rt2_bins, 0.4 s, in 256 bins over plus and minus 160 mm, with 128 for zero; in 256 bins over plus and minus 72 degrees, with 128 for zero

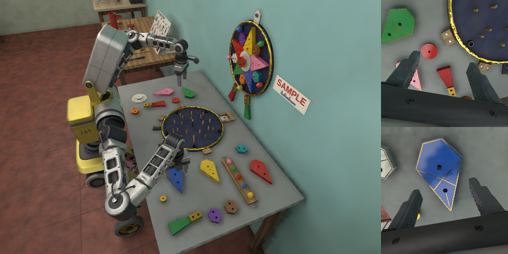R 273 -368 66, -1 0 -100, 100 -1 -1, 73. L 484 148 195, 0 0 -100, -65 -76 0, 73. Base. Camera 133 -909 900, 25 67 -70, 93 -36 0

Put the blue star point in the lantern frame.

0 126 124 112 128 128 128 86 164 186 66 127 128 88 86 128 128 128
